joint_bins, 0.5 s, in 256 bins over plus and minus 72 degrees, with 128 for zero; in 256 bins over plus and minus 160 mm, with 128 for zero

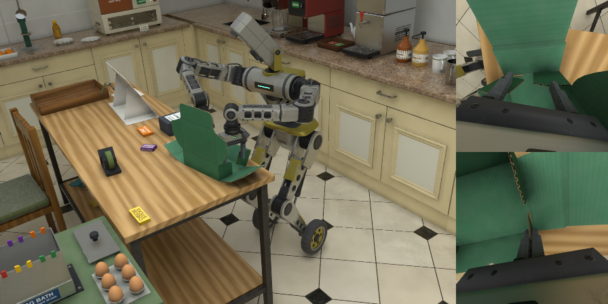R joints 114 24 -116 94 -67 74 -116, 451 -87 869, -1 0 -100, -5 -100 0, 3. L joints 95 33 -89 82 -87 93 -62, 517 159 884, 3 -1 -100, 93 -36 3, 75. Torso joints 290. Base. Camera 1684 1322 1781, -62 -63 -46, -68 73 -8

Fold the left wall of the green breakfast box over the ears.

113 118 130 95 141 143 107 7 128 128 128 128 128 128 128 175 128 128 128 128
